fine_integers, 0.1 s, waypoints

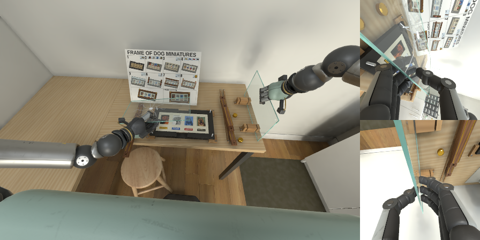R 619 -373 176, 50 0 -87, 1 100 0, 0, tips 0 -9 144, 23 5 146, 0 5 146, -23 5 145. L 498 153 130, 81 -46 -36, 30 -21 93, 0, tips 0 -1 137, 23 -20 146, 0 -13 146, -23 -8 145. Base. Head 4 54. Camera 127 5 646, 58 4 -82, 7 -100 0
61856,-37253,17562,91,26225,-23,0,0,-920,14364,2303,476,14638,0,513,14582,-2303,543,14537,49779,15321,13044,17590,9753,7119,0,0,-56,13664,2303,-1986,14598,0,-1340,14635,-2303,-771,14522,0,0,0,704,9506

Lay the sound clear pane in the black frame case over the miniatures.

61836,-37280,17648,75,26209,-50,0,0,2167,12245,2303,-1536,13560,0,-1244,13655,-2303,-1016,13716,49476,23263,12545,17431,10188,6733,0,0,-1709,12429,2303,-570,14074,0,626,13748,-2303,760,13775,26,-32,-3,519,9438
